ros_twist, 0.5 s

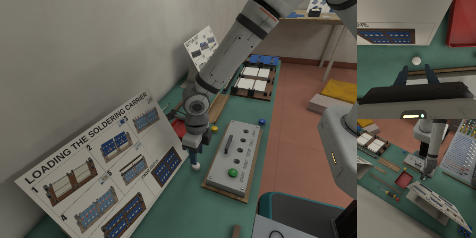R 570 186 869, 0 0 -100, -11 -99 0, 44. Base. Camera 451 613 1370, 30 -73 -61, -94 -33 -6

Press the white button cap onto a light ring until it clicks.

twist: {linear: {x: 0.015, y: -0.003, z: -0.031}, angular: {x: 0.00, y: 0.00, z: 0.00}}
gripper: {position: 0.044}
cmd_vel: {linear: {x: 0.000, y: 0.000}, angular: {z: 0.000}}
